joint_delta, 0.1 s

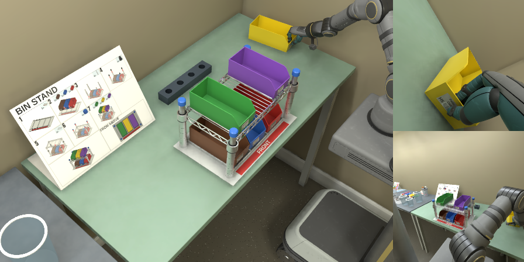R joints 32 49 1 91 116 22 -149, 595 -235 29, 28 -17 -95, 96 11 26, 0, tips 13 34 104, 18 42 105, 3 43 105. Torso joints 580. Base. Camera -101 1189 1146, 44 -50 -74, -75 -66 1

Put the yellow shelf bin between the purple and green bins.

R508468510510449487551500t505535479i498479487m501486492 B500500500
